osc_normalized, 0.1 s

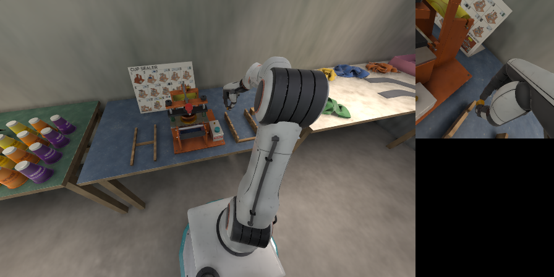R 678 -176 116, 4 0 -100, 97 24 4, 3, tips 21 49 176, 23 82 178, 9 64 89, -15 61 80, -31 60 72. Base. Head -15 50. Camera 16 136 658, 62 -17 -77, -26 -97 0

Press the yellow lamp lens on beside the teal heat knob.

[-0.085, 0.100, 0.021, 0.000, 0.000, 0.000, 1.00, 0.000, 0.000, 0.000, 0.000, 0.000, 0.000, 0.000, 0.000, 0.000, 0.000, 0.000, 0.000, 0.000, 0.000, 0.000, 0.000, 0.000, 0.000, 0.000, 0.000]
